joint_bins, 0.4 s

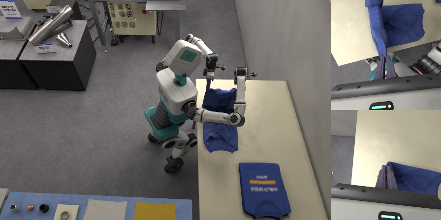R joints 132 52 -89 101 -69 105 -95, 434 -247 1070, 31 5 -95, -49 -84 -21, 4. L joints 131 -1 -76 85 -45 93 64, 238 -115 1063, -9 -16 -98, -54 -82 18, 6. Torso joints 206. Base. Camera -522 -1000 2446, 24 51 -83, 89 -45 -2

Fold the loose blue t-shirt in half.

142 140 128 130 132 135 122 2 136 114 134 108 134 132 129 15 128 128 128 128
